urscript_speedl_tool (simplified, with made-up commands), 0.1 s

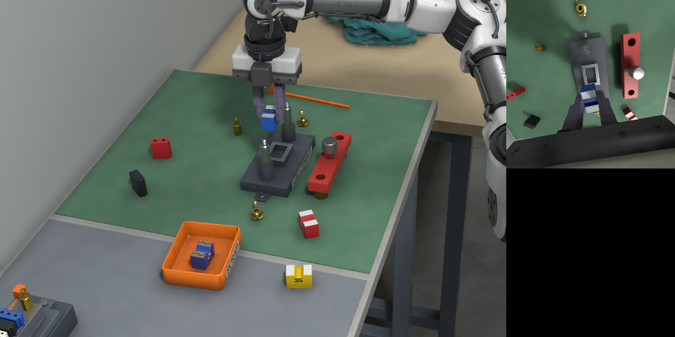R -34 801 1248, -1 100 -1, 96 1 -28, 24. Base. Camera 932, -5 59 80, 100 8 0

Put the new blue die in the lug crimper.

speedl(in_tool([0.015, 0.008, 0.156, 0.02, 0.00, 0.17]), a=5)
rq_move(255)
set_base([0.000, 0.000, 0.00])
